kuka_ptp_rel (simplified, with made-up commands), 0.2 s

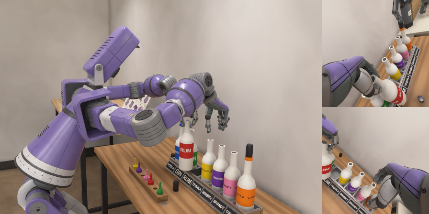R joints 131 82 -76 108 -92 78 -162, 492 -367 365, 0 0 -100, 99 15 0, 53, tips 15 13 124, 23 80 126, 6 81 125, -10 41 66. L joints 120 14 -75 98 63 -81 50, 522 -103 308, -1 0 -100, -84 54 1, 20, tips 16 -28 124, 24 -63 125, 6 -63 126, -10 -43 56. Torso joints 382. Base. Camera -205 -1298 703, 43 88 -22, 90 -43 2

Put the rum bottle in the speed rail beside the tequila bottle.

R: PTP_REL {A1 0.03, A2 -0.02, A3 0.01, A4 0.07, A5 -0.03, A6 0.04, A7 0.08}
R: GRIP(53.2)
L: PTP_REL {A1 0.50, A2 -3.78, A3 -0.79, A4 -9.19, A5 -0.16, A6 2.75, A7 -3.27}
L: GRIP(5.3)
